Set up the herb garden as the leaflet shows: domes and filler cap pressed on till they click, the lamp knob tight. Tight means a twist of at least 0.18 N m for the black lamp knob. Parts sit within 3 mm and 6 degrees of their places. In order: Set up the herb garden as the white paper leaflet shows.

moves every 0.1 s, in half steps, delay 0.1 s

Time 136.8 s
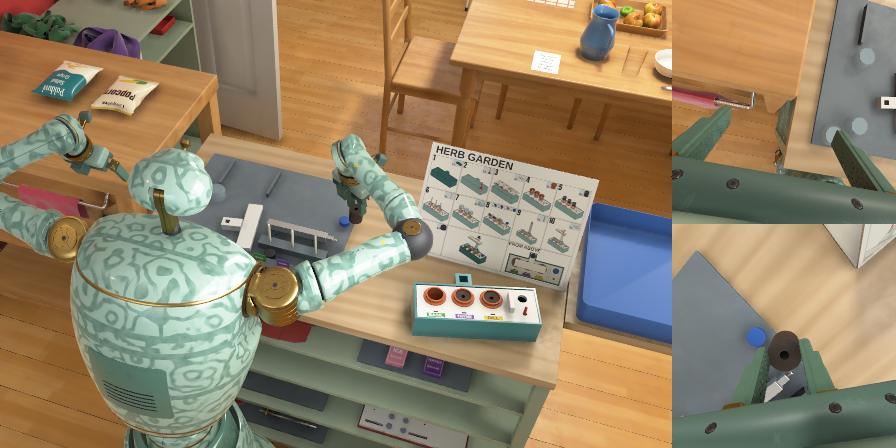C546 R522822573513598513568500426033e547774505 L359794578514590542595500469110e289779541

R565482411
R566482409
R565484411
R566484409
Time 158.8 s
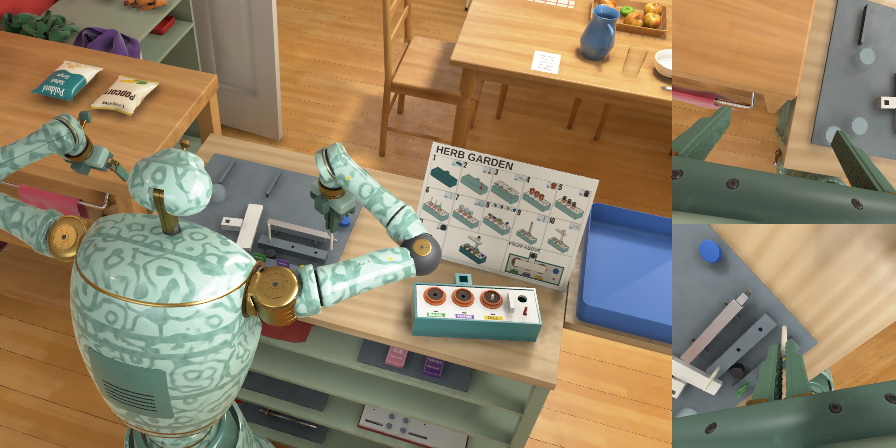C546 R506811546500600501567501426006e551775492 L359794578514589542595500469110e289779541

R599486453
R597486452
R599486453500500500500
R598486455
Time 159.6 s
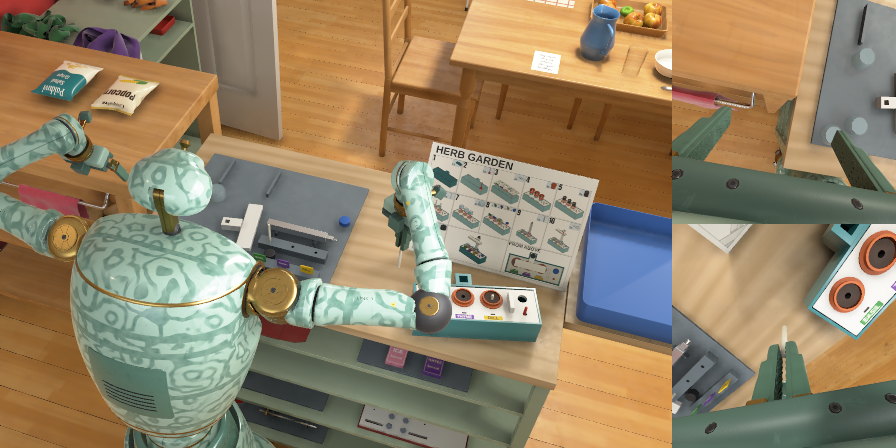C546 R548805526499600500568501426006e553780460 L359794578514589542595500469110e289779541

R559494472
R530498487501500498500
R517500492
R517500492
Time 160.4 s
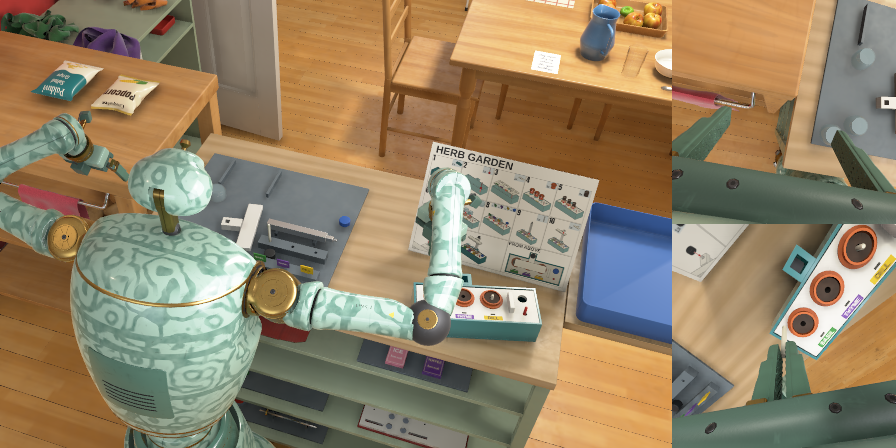C546 R565803518500600500567500426006e552782455 L359794578514589542595500469110e289779541

R515498491
R517498492
R517498492
R526500488
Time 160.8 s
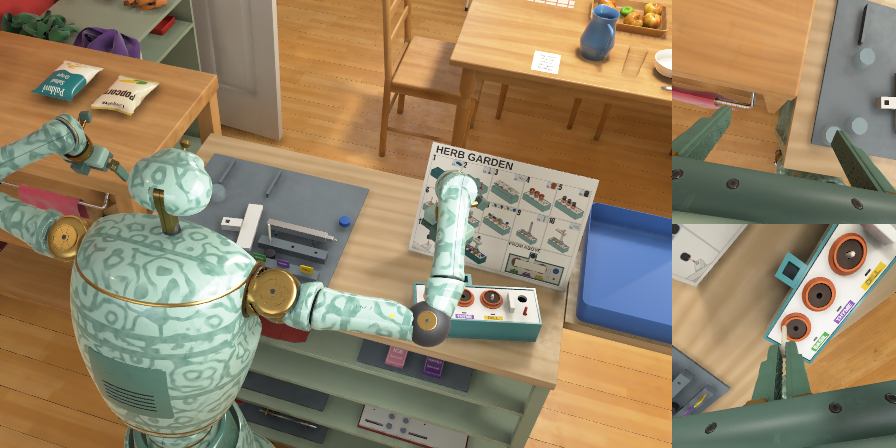C546 R569803516500600500567500426006e552783455 L359794578514589542595500469110e289779541

R555506472
R574514464e497508492
R556522473e497508492
R532524484e498506490
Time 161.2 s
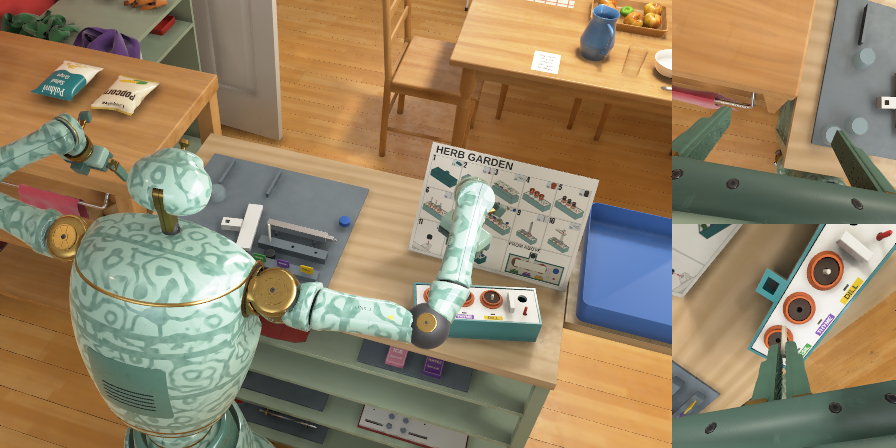C546 R579805511499600500567501426006e551783454 L359794578514589542595500469110e289779541

R515516491e499502493
R509510495e500500496
R505504498e499500497
R503502499e500500500
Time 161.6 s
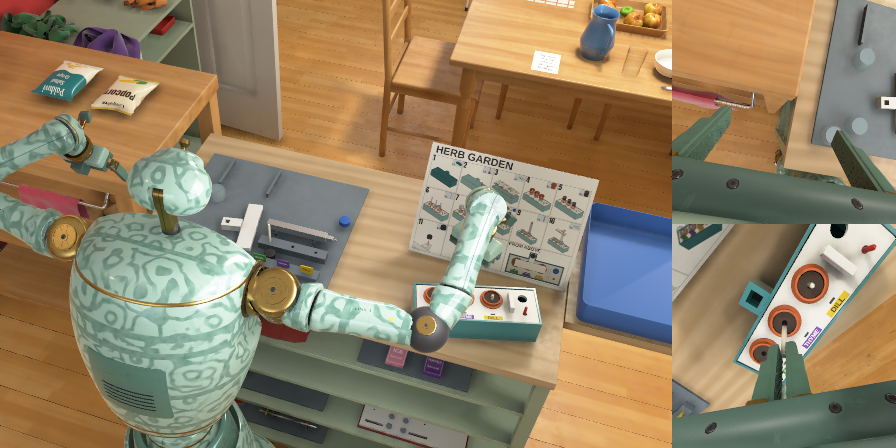C546 R584809509500600500568500426006e551784452 L359794578514589542595500469110e289779541

R501500498e500502500
Re500500500
Re500500500
Re500500500
Re500500500
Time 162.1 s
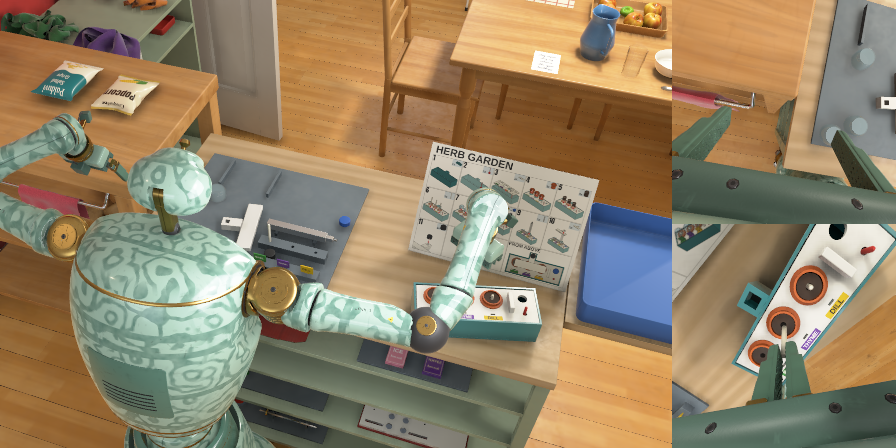C546 R584809508500600500567500426006e551784452 L359794578514589542595500469110e289779541

Re500500500
Re500500500
Re500500500
Re500500500
R501498498e500500500
Re500500500
Re500500500
Re500500500
L500498500498500499500
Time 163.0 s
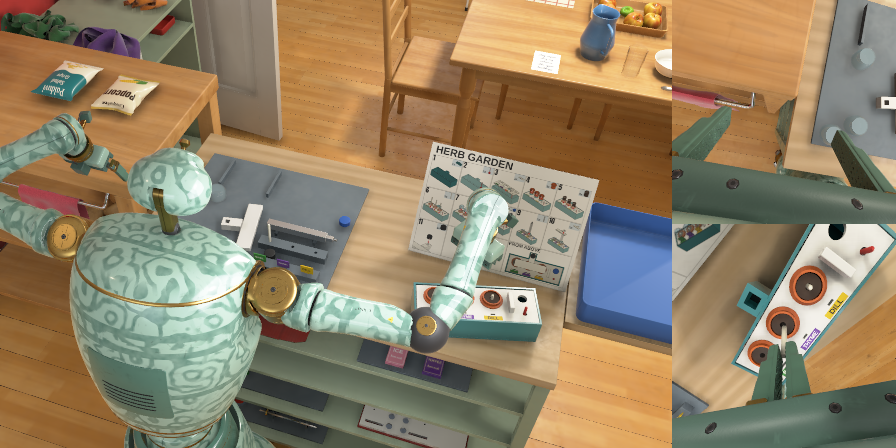C546 R584809508500600500567500426006e551784452 L359794578514589542595500469110e289779541

hold
hold
R497500501
R497502505498500499500
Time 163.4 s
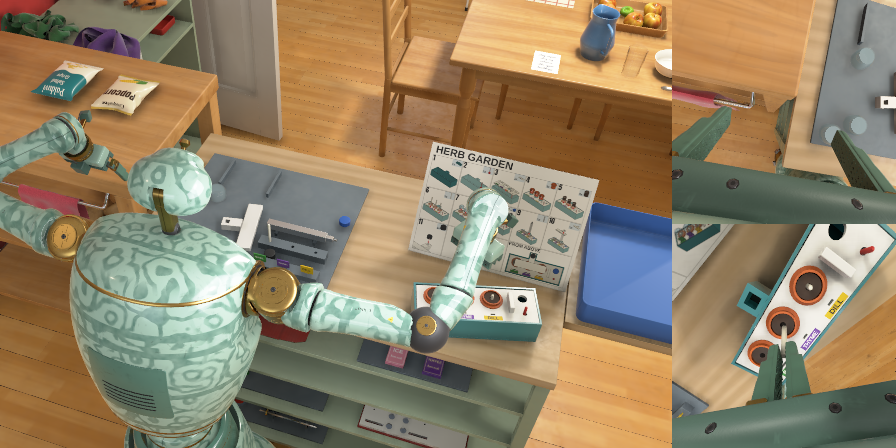C546 R584809508500600500567500426006e551784452 L359794578514590542595499469110e289779541

R498506504
R499508502
R498508499
R499508497
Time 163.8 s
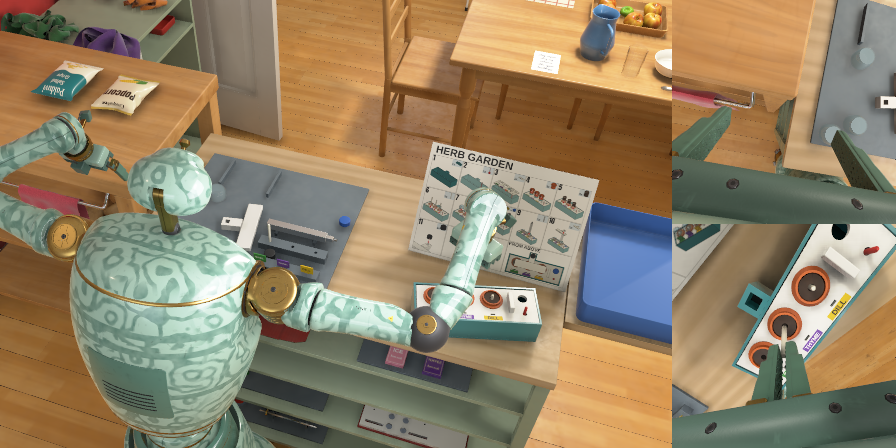C546 R584810509500600499567499426006e551784452 L359794578514590542595499469110e289779541

R501508498
R500506500
R500504500
hold
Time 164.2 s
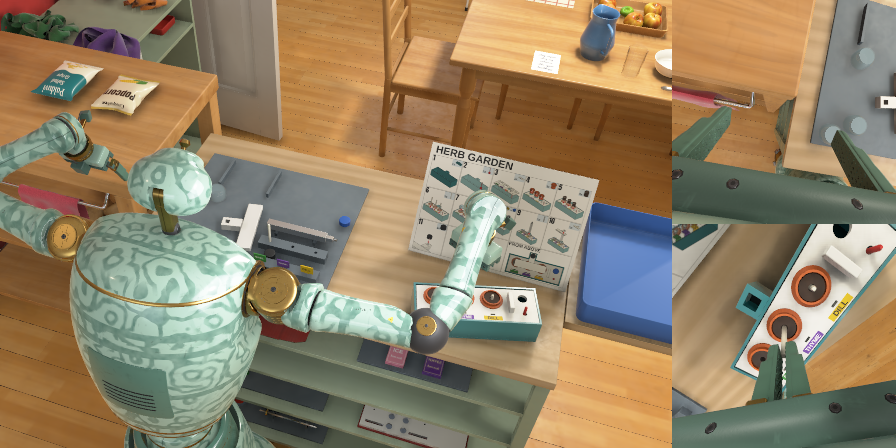C546 R584812509500600499567499426006e551784452 L359794578514590542595499469110e289779541

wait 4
R498500499
hold
hold
R501522498
R501544498
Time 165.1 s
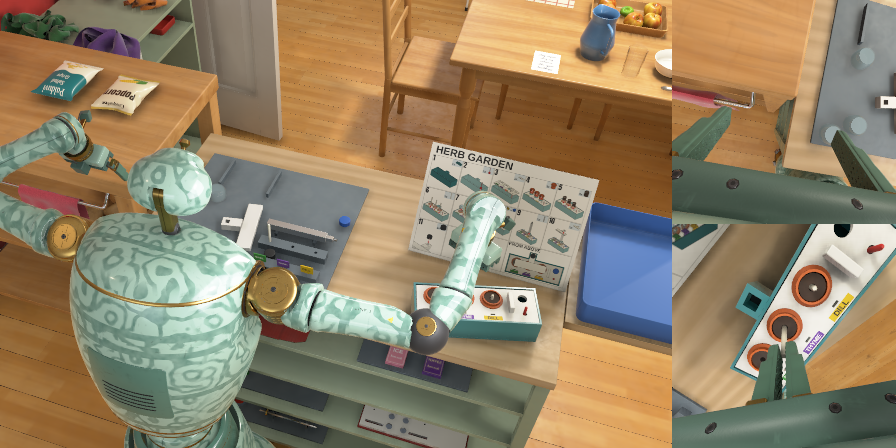C546 R584813509500600499568499426006e551784452 L359794578514590542595499469110e289779541

R501548498
R501540498
R500522500
hold
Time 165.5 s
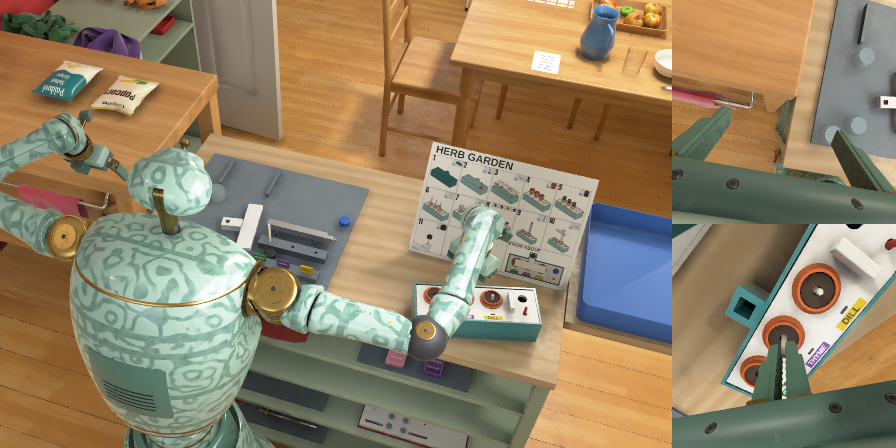C546 R584823509500600499568499426006e550786449 L359794578514590542595499469110e289779541

hold
hold
R499512497
R499524497
R501528498
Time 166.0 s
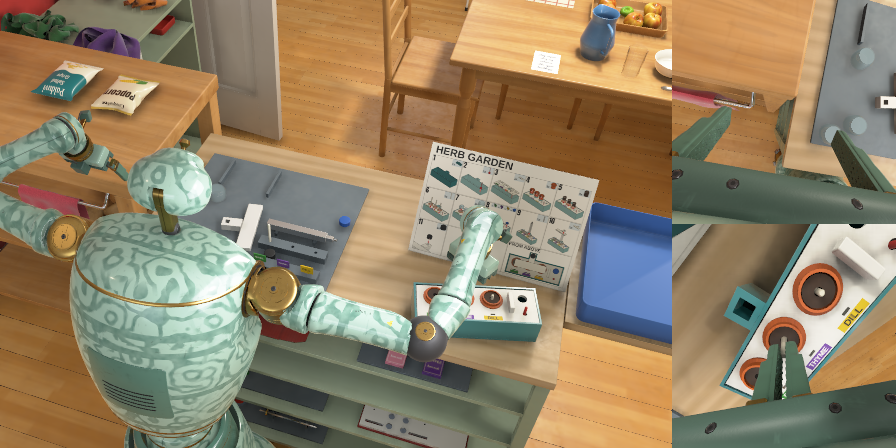C546 R584824509500600499568499426006e550787448 L359794578514590542595499469110e289779541

R500524500
R500514500
hold
hold
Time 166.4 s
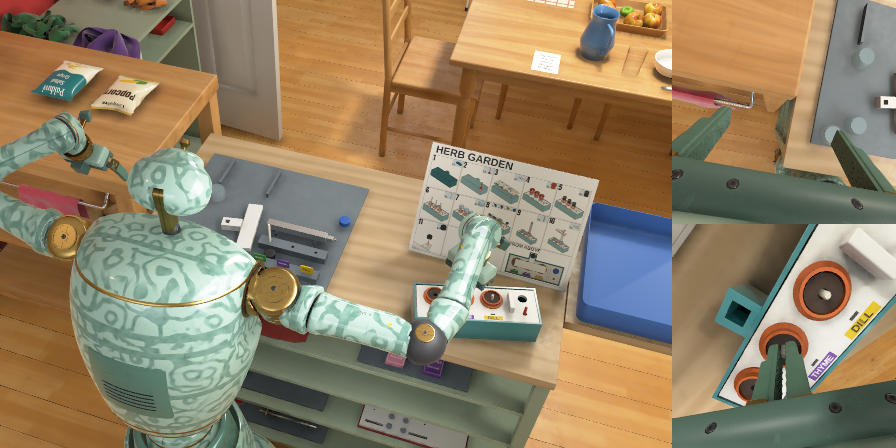C546 R584829509500600499568499426006e549787447 L359794578514590542595499469110e289779541

R498498499500500500516
hold
hold
hold
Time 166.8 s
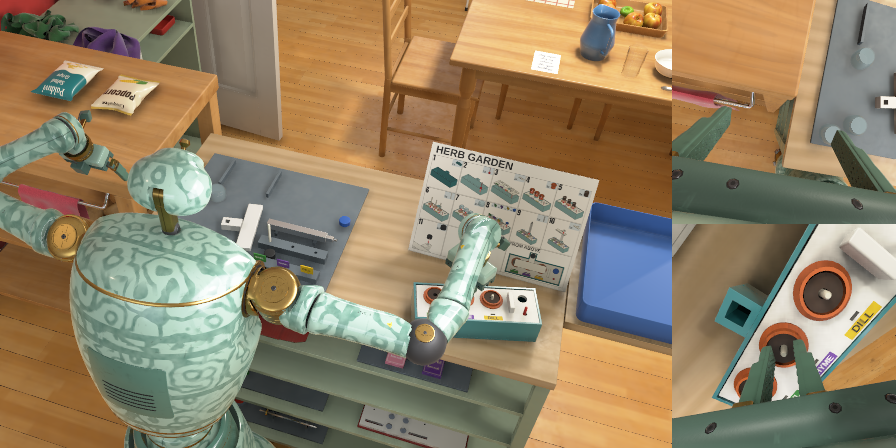C546 R584829509500600499568499426022e549788447 L359794578514590542595499469110e289779541

R500494500
R495472502
R484450506
R451452519
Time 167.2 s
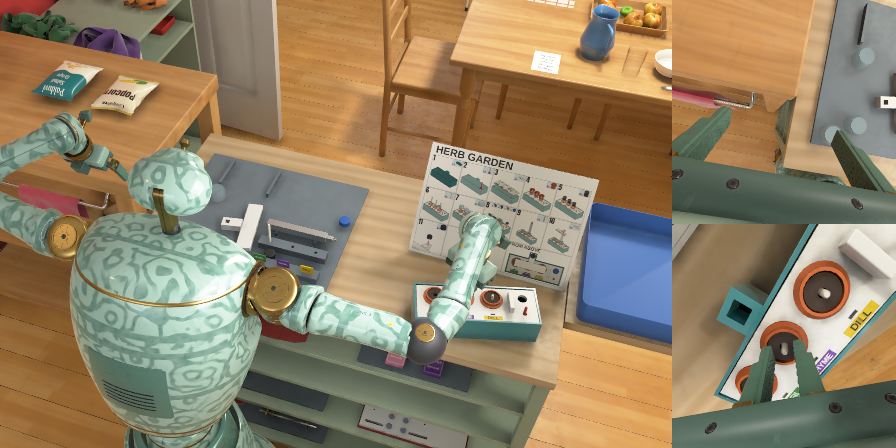C546 R584826509500600499568499426022e550787448 L359794578514590542595499469110e289779541

R421468534498500499500
R406484541
R401494543
R401498543
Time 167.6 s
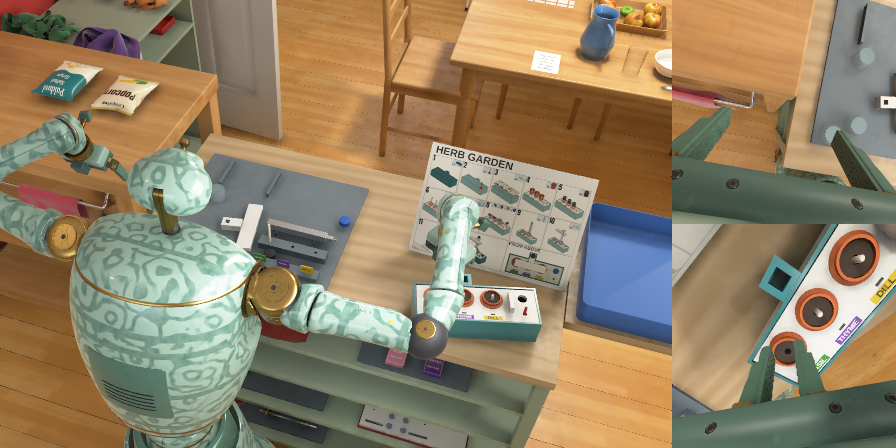C546 R569819516501600499568498426022e550785450 L359794578514590542595499469110e289779541

R402498541
R401498543
R401500543
R401500543e509474553 Le499500502
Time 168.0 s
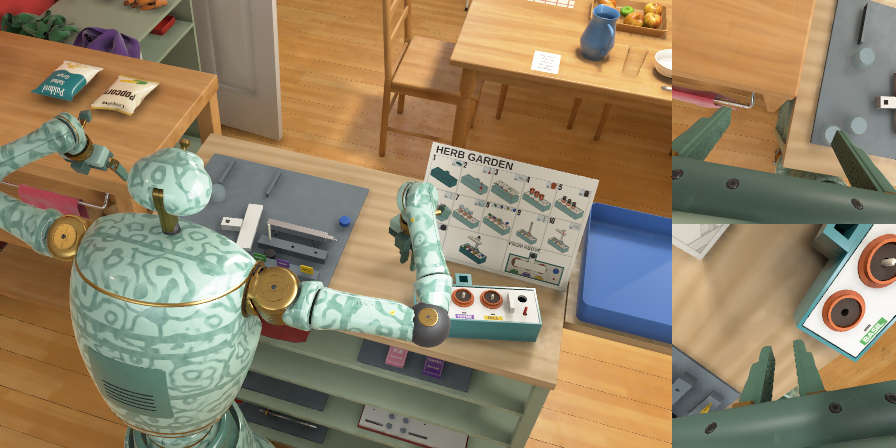C546 R549818525501600499568498426022e552783456 L359794578514590542595499469110e289779541

R401500543e506468560
R401498543
R401500543
R401500543
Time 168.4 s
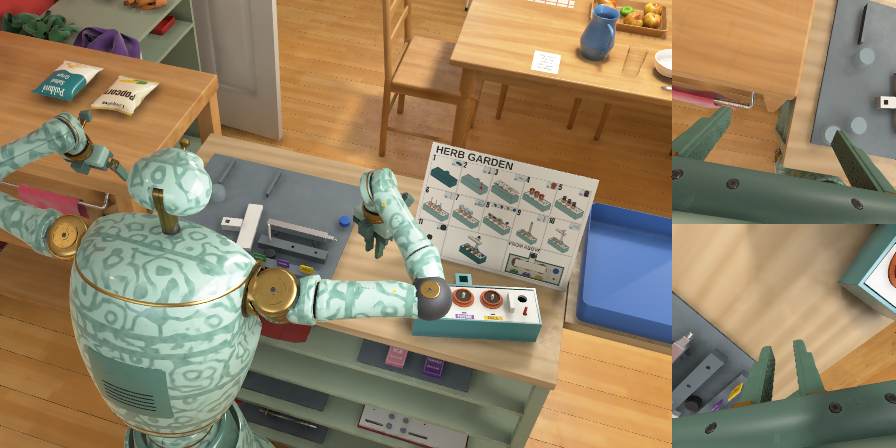C546 R527818535501600499568499426022e553777469 L359794578514590542595499469110e289779541

R401500543
R400498544
R400498544
R400500544e465478600
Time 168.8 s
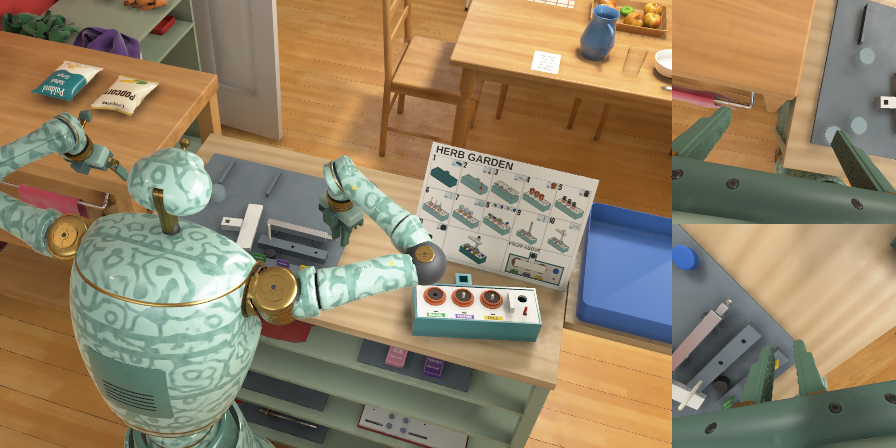C546 R507818544501600499568499426022e551772489 L359794578514590542595499469110e289779542

R401500543e460484596
R401498543e450492598
R400500544e442494597
R400506544
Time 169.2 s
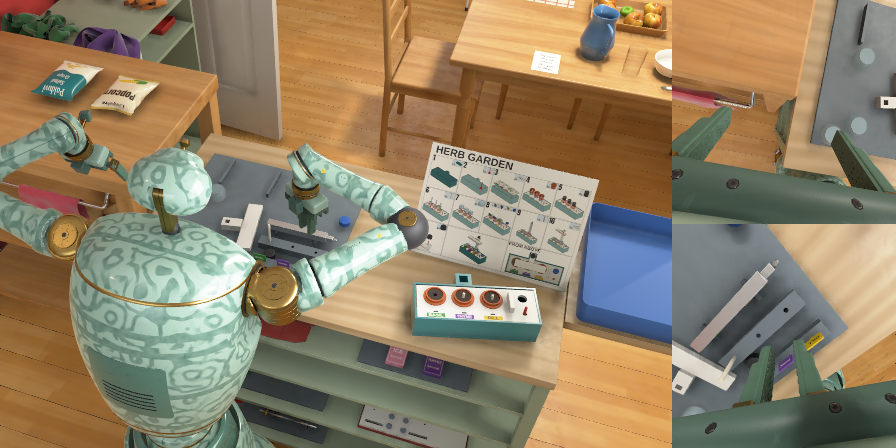C546 R485818554501600499568499426022e542769511 L359794578514590542595499469110e289779542

R406510541
R429518531
R453524520
R475520511
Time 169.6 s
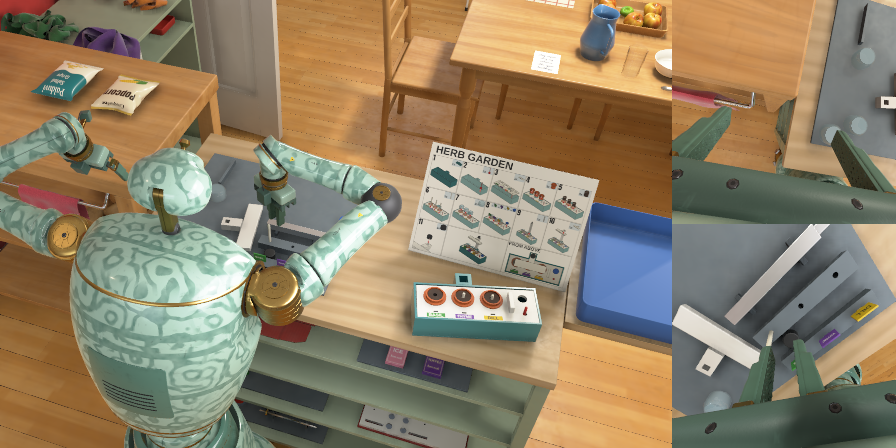C546 R467820562500600499568499426022e530769528 L359794578514590542595499469110e289779542

R489508506
hold
R498500499
hold
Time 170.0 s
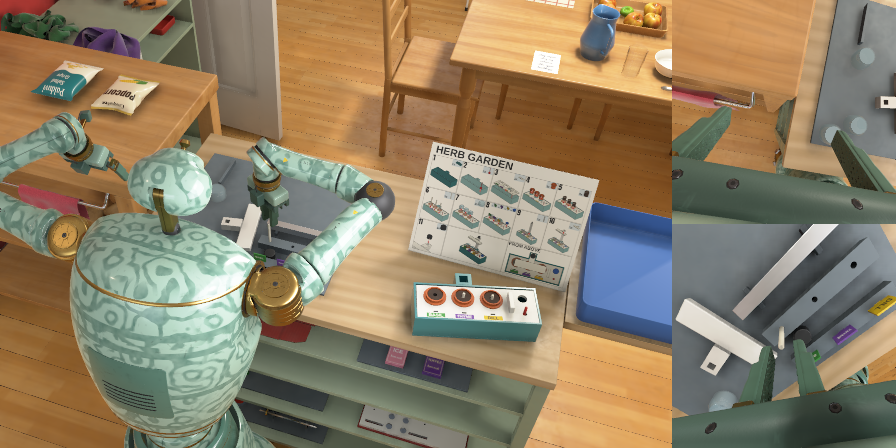C546 R463823564500600500568500426022e527770530 L359794578514590542595499469110e289779542

hold
R497504501
R495510502
R495518502
R497524501
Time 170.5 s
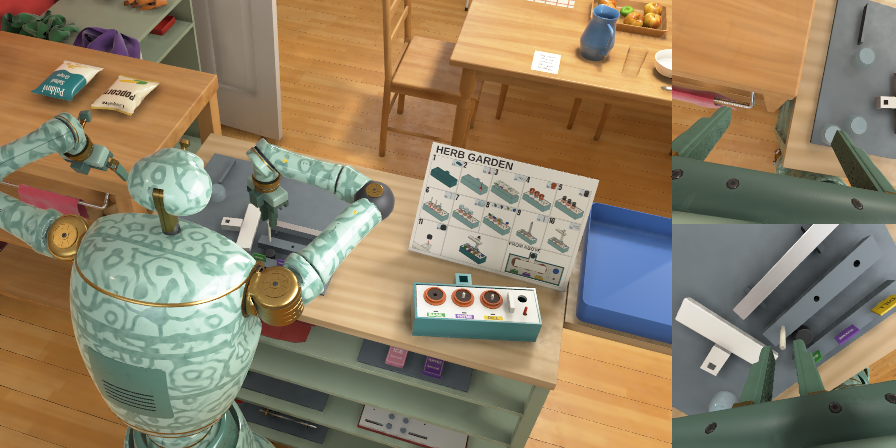C546 R463824564500600500568500426022e527771531 L359794578514590542595499469110e289779542

R500518500
R501508498
hold
hold
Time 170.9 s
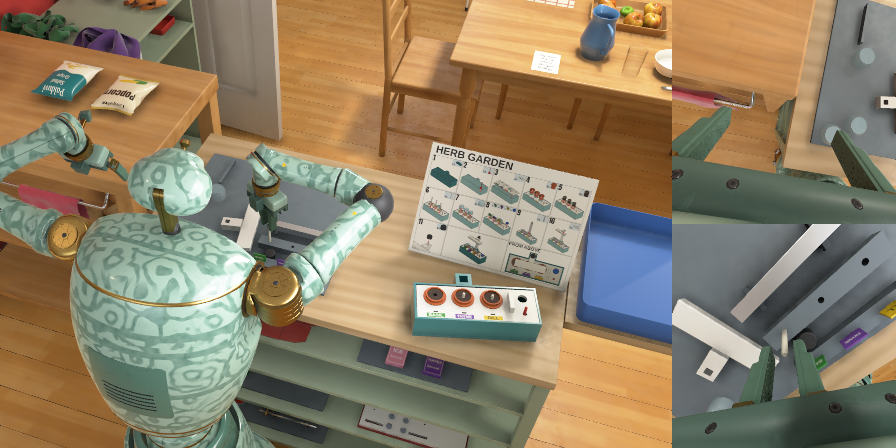C546 R462828565500600500568500426022e527773532 L359794578514590542595499469110e289779542

hold
R501500498500500500478
hold
hold
R498500499
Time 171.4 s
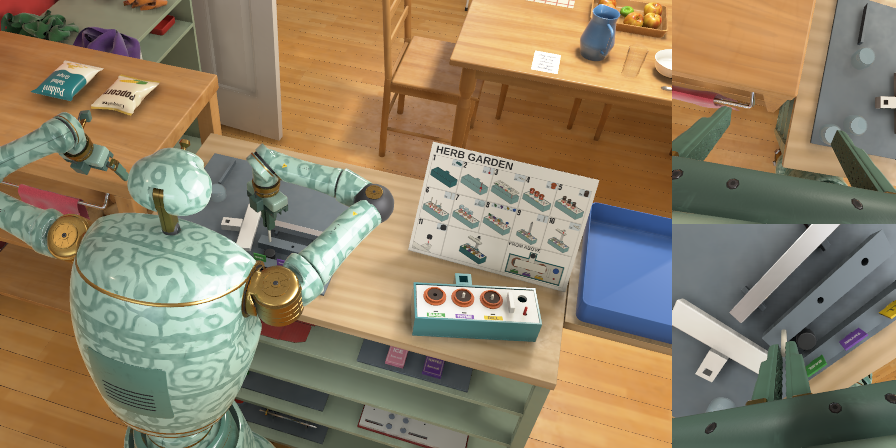C546 R463828564500600500568500426006e527773531 L359794578514590542595499469110e289779542

R498482499
R498452499
R518436489
R550438472
